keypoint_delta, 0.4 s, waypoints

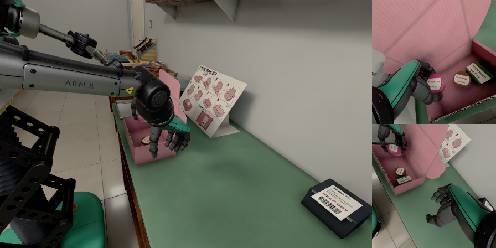R -38 290 376, -14 99 2, 56 6 83, 43, tips 15 18 125, 21 76 125, 4 76 125, -12 77 122, -27 78 109. L -153 348 669, -1 100 -1, -89 -1 -45, 52, tips 15 -13 124, 21 -80 125, 4 -79 126, -12 -74 122, -27 -76 109. Base. Camera 457, 5 49 87, 100 -9 0

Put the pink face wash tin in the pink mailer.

R500500500502500504497500497t500500500i500500500r500499500l500499500 L499563500514501508487500494t500483497i500508499m500509498r500500500l500500500 B500500500
